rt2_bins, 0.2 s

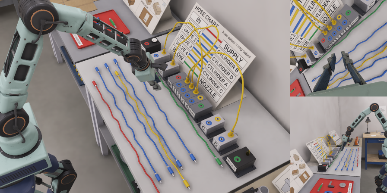R 607 52 120, 43 10 -90, -39 -87 -29, 24. Base. Camera 149 -757 1121, 29 58 -76, 90 -44 0

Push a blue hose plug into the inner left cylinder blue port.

0 120 146 129 144 148 111 210 128 128 128
